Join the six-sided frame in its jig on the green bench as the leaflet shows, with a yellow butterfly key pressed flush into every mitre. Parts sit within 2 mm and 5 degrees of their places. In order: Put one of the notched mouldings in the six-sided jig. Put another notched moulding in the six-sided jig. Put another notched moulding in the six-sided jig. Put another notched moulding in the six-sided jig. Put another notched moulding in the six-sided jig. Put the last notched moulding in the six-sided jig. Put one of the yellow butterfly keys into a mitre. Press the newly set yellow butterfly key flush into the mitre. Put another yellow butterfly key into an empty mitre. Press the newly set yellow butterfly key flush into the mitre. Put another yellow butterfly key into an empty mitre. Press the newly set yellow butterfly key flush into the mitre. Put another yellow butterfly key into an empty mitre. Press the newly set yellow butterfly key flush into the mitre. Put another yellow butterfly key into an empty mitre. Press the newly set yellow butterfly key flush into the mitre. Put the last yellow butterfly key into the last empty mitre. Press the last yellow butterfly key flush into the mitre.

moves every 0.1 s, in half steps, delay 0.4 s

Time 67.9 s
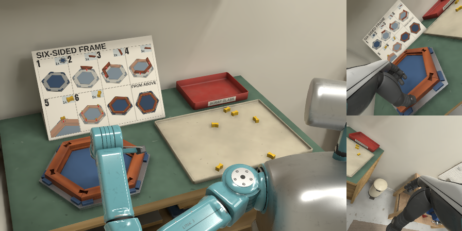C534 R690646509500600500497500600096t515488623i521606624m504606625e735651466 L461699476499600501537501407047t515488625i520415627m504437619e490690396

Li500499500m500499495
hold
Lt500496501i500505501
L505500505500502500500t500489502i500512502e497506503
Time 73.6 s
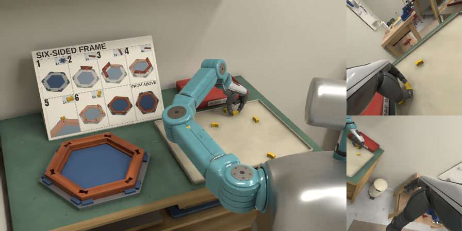C534 R690646509500600500497500600096t515488623i521606624m504606625e735651465 L566714582500600500415500447009t515469624i516435625m506456572e512680510

L409474446498476500500m500500497e420484436
L404486441496474499500
L400494440496472499500m500500497
L400500440496472499500
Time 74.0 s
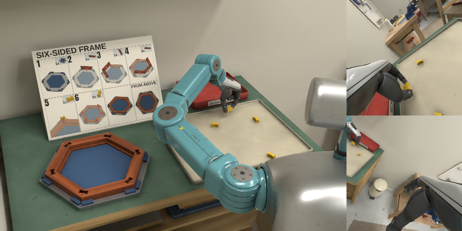C534 R690646509500600500497500600096t515488623i521606624m504606625e735651465 L557707577500600500420500440009t515469624i515435625m506456568e505677506

L400502440496474499500m500499498
L402500440496474499500
L402498440496474499500
L400500440496474499500
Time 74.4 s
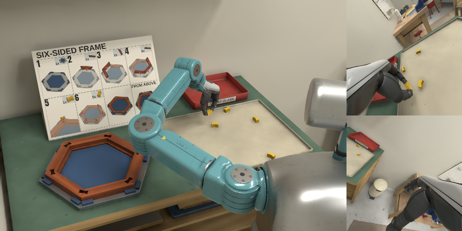C534 R690646509500600500497500600096t515488623i521606624m504606625e735651465 L534704563501600499435500424009t515469624i515435625m506456564e485676486

L400500440498474500500
L401500438498472500500
L403500438496472499500
L402500440497474497500
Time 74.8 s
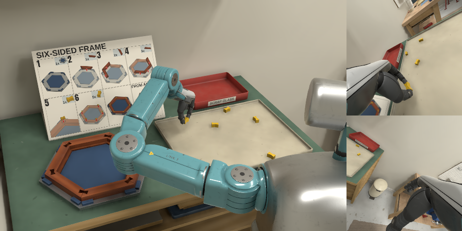C534 R690646509500600500497500600096t515488623i521606624m504606625e735651465 L513704550502600497451499413009t515469624i515435625m506455563e476678467

L400500442498474498500
L400500440498474500500
L401500438498472500500
L400500440498472500500e502508445
